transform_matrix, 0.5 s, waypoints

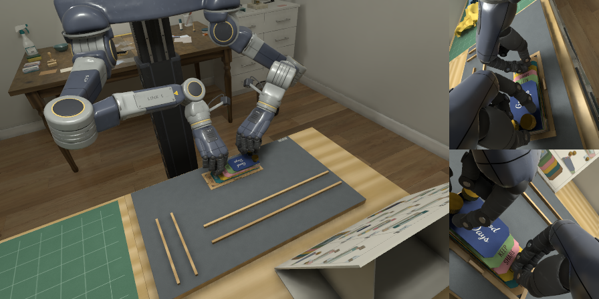R 410 4 45, 0 -10 -99, 99 14 -1, 0, tips 14 41 124, 23 48 124, 6 49 125, -10 43 58, -21 41 52. L 401 122 66, 1 0 -100, -27 96 0, 8, tips 3 -31 124, 27 -61 126, 7 -45 69, -10 -41 62, -21 -41 55. Base. Camera 955 -198 571, -73 31 -61, 44 90 -6
right matrix: -0.141 0.990 0.003 0.410 0.985 0.141 -0.100 0.004 -0.100 -0.011 -0.995 0.045; gripper: 0.000; thumb: 0.014 0.041 0.124; index: 0.023 0.048 0.124; middle: 0.006 0.049 0.125; ring: -0.010 0.043 0.058; little: -0.021 0.041 0.052
left matrix: -0.962 -0.272 0.009 0.401 -0.272 0.962 -0.002 0.122 -0.008 -0.004 -1.000 0.066; gripper: 0.008; thumb: 0.003 -0.031 0.124; index: 0.027 -0.061 0.126; middle: 0.007 -0.045 0.069; ring: -0.010 -0.041 0.062; little: -0.021 -0.041 0.055
base: 0.000 0.000 0.000

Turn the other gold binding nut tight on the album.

right matrix: -0.143 0.990 -0.003 0.409 0.984 0.142 -0.109 0.002 -0.107 -0.018 -0.994 0.038; thumb: 0.016 0.047 0.122; middle: 0.006 0.047 0.124; ring: -0.010 0.043 0.057
left matrix: -0.962 -0.272 0.008 0.401 -0.272 0.962 -0.002 0.122 -0.007 -0.004 -1.000 0.066; gripper: 0.000; thumb: 0.016 -0.039 0.122; index: 0.016 -0.053 0.124
